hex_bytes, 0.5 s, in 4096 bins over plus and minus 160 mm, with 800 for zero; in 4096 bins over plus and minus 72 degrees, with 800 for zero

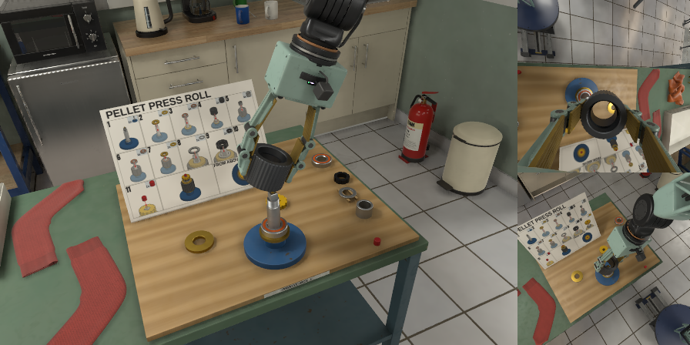R -6 467 692, -38 92 -9, -90 -39 -21, 88. Camera 719, -3 57 82, 100 5 0

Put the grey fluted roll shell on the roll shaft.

7CA659ADB8047FD8028DF
